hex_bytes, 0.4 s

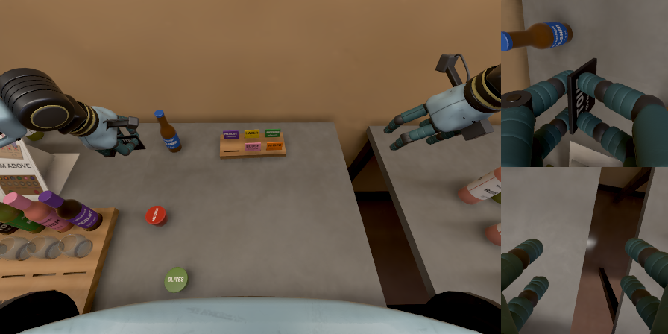R 331 342 299, -6 96 29, 98 1 20, 66, tips 19 -41 131, 19 41 131, -19 41 131, -19 -41 131. L -303 418 342, 3 91 40, 6 40 -91, 0, tips 19 2 128, 19 -13 133, -19 -13 133, -19 1 126. Base. Head 0 57. Camera 1466, 0 84 54, 100 0 0

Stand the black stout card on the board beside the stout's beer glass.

8008008008008008006888008008008008008008008008008008008003F99C764D7F68277F7FFF800800800800800800800800800800800800800800800800800
